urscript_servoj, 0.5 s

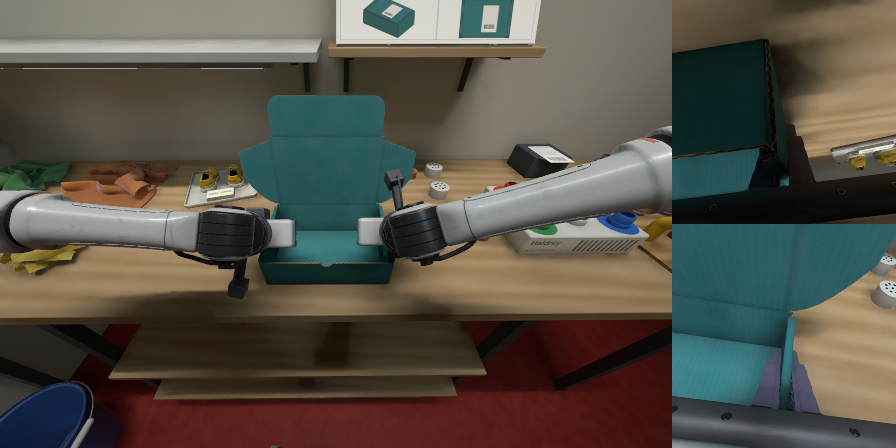R joints 112 17 -124 111 -132 59 -74, 562 -34 827, 71 10 -70, 15 -99 0, 9. L joints 89 49 -101 128 -144 82 -85, 526 203 825, 71 10 -70, -14 99 0, 9. Torso joints 235. Base. Head 8 42. Camera 153 12 1211, 74 10 -67, 14 -99 0
servoj([1.9521, 0.2929, -2.1609, 1.9359, -2.3037, 1.0312, -1.2965]) # right
rq_move(236) # right
servoj([1.5604, 0.8620, -1.7636, 2.2298, -2.5109, 1.4291, -1.4919]) # left
rq_move(237) # left
set_torso([0.235])
set_base([0.000, 0.000, 0.0000])
set_head([0.1401, 0.7319])

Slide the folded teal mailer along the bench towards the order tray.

servoj([1.9493, 0.2960, -2.1635, 1.9372, -2.3134, 1.0252, -1.2958]) # right
rq_move(239) # right
servoj([1.5603, 0.8575, -1.7629, 2.2260, -2.5091, 1.4329, -1.4895]) # left
rq_move(238) # left
set_base([0.020, 0.000, 0.0000])
